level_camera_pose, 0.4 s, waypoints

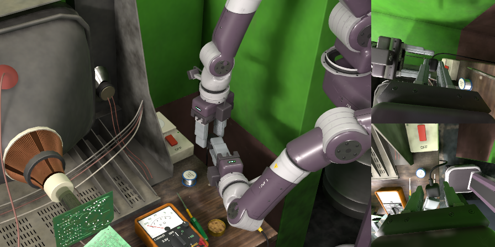R 98 975 1147, 0 100 0, 73 1 68, 50. L 115 988 1120, -24 1 97, 0 100 -1, 23. Camera 1113, 3 63 77, 100 -4 0
R525744537500600500573501568050 L529747530476501597500600499023

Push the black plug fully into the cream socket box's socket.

R525744537499600500573501568011 L529747530476501597499600499000
